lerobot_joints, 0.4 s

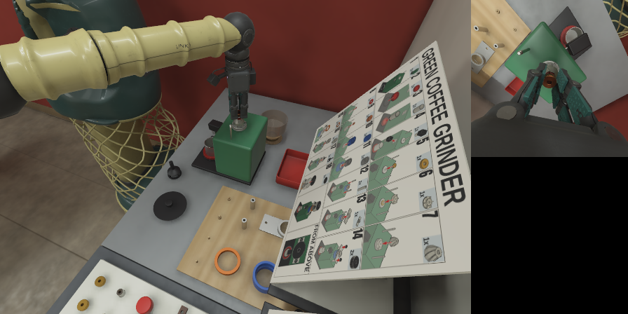R joints 122 44 67 115 -69 -81 -146, 647 -145 1017, 0 0 -100, -50 86 0, 22. Torso joints 558. Camera 879 -715 1491, -26 61 -75, 93 37 -2
{"j1.pos": 122.5, "j2.pos": 44.4, "j3.pos": 67.1, "j4.pos": 115.2, "j5.pos": -69.1, "j6.pos": -81.3, "j7.pos": -145.6, "grip.pos": 20, "t1.pos": 558.5}

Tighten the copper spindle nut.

{"j1.pos": 125.9, "j2.pos": 43.1, "j3.pos": 62.8, "j4.pos": 115.2, "j5.pos": -67.4, "j6.pos": -78.6, "j7.pos": -110.2, "grip.pos": 0, "t1.pos": 558.5}
